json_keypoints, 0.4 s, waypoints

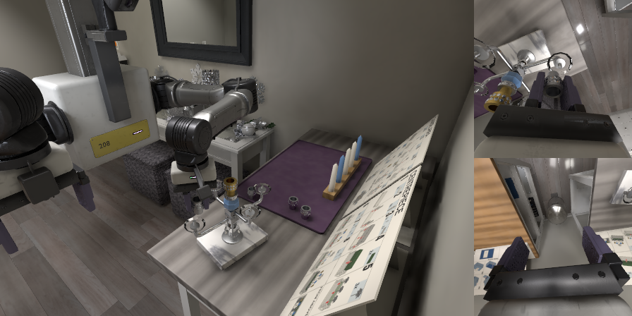R 500 -340 332, 0 0 -100, 0 100 0, 94. L 517 -70 200, 0 0 -100, -67 -74 0, 29. Base. Camera 905 -400 593, -55 68 -48, 79 62 -2
{"right": {"points": [499.9, -340.0, 452.4, 499.7, -396.9, 332.3, 499.8, -282.9, 332.4]}, "left": {"points": [516.1, -70.3, 320.4, 500.2, -88.6, 200.4, 533.0, -52.3, 200.5]}, "base": [0.0, 0.0, 0.000]}

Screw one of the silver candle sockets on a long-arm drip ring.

{"right": {"points": [499.6, -340.2, 451.7, 499.6, -397.2, 331.7, 499.6, -283.2, 331.8]}, "left": {"points": [505.4, -77.4, 315.5, 498.5, -85.5, 195.6, 511.4, -70.2, 195.5]}}
